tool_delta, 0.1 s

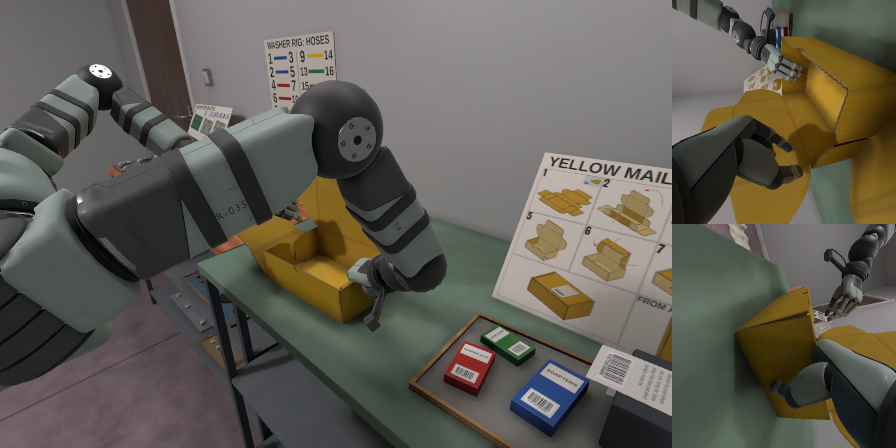R 37 441 620, 17 89 42, -68 -20 70, 3, tips 11 33 103, 17 48 103, 4 49 104, -10 52 102. L -120 343 797, 48 71 51, -81 14 57, 11, tips 9 -22 104, 13 -55 105, 5 -37 57, -8 -35 51. Base. Camera 1317, -3 41 91, 100 6 0

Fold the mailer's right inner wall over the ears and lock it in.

R507495516501499499497t508536476i500482491m500489494r500495498 L492503485496516490504t502502500i499496500m500501503r500501504 B500500500
